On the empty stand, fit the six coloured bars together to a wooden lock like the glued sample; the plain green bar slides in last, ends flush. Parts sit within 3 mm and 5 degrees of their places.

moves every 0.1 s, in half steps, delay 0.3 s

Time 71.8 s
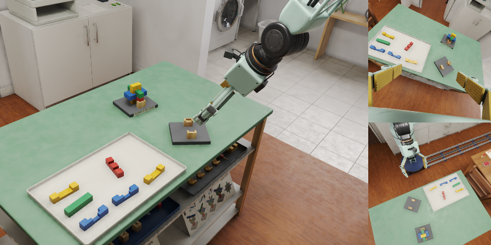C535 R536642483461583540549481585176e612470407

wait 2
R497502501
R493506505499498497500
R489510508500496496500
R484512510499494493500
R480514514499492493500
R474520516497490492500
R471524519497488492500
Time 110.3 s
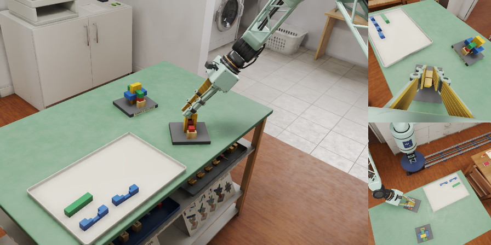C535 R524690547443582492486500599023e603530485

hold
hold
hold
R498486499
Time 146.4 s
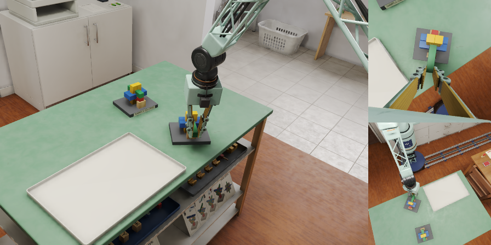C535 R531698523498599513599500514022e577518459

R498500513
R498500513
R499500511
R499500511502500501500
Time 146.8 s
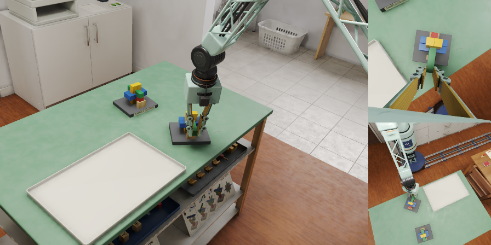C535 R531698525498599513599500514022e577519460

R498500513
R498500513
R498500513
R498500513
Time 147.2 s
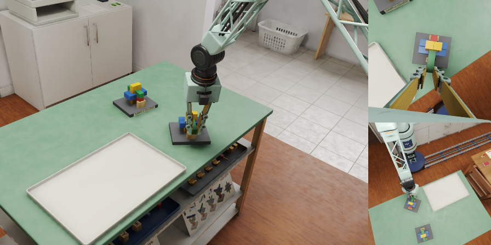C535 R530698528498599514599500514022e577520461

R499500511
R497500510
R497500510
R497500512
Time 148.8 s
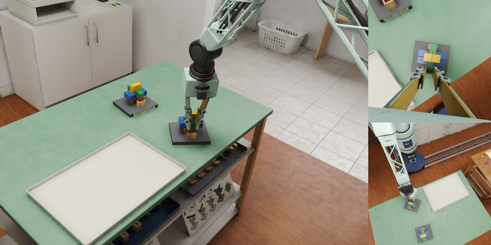C535 R529698536498599514599500514022e577524465

hold
hold
hold
hold
R501488494
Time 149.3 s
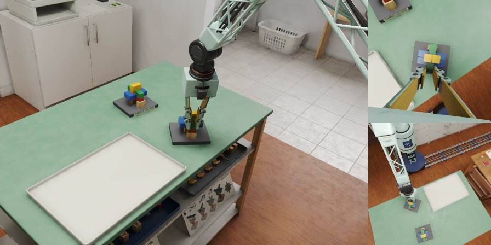C535 R529698536498599514599500514034e577524465

R503468484
R503442470
R504424460
R506420456
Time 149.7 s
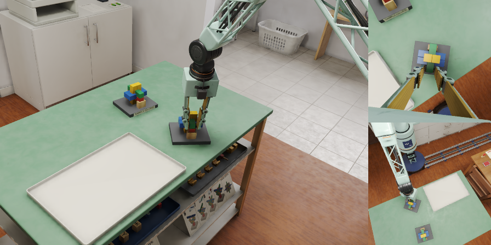C535 R529697535498599514599500514038e578521463

R505424458
R505442467
R503456475
R503476486
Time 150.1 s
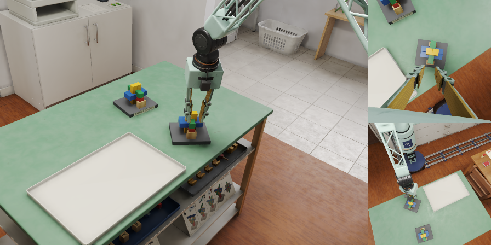C535 R530681527497599515599501515038e583508453

hold
hold
R500502500
hold
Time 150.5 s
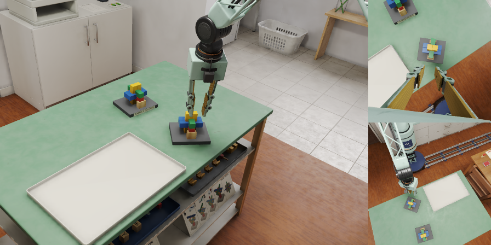C535 R531673523497599515599500514038e585503449

hold
hold
hold
hold
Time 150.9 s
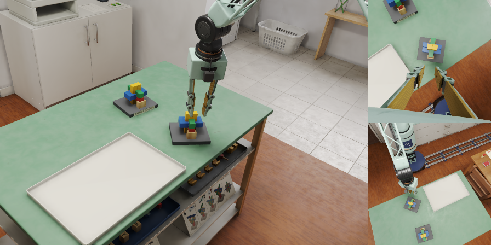C535 R531673522498599514599500514038e585503449

hold
hold
hold
hold
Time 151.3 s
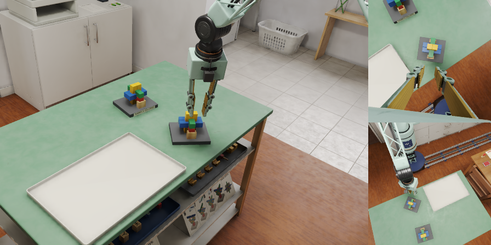C535 R531673523498599514599500514038e585504449

hold
hold
hold
hold
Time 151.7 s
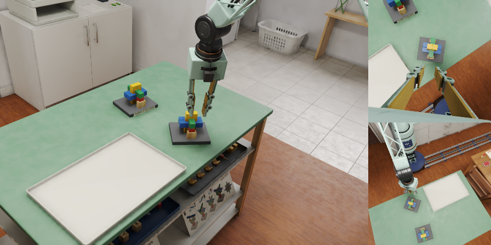C535 R531673523498599514599500514038e585504449

done
